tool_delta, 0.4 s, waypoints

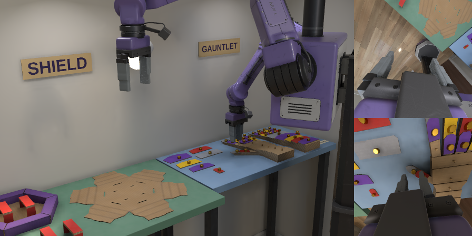R 253 611 1739, 0 100 1, 78 0 62, 30. L -116 220 1091, 0 100 0, 44 0 90, 94. Base. Camera 687, 0 28 96, 100 2 0

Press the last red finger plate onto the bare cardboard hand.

R421334508500500503500 L499500500500500500500
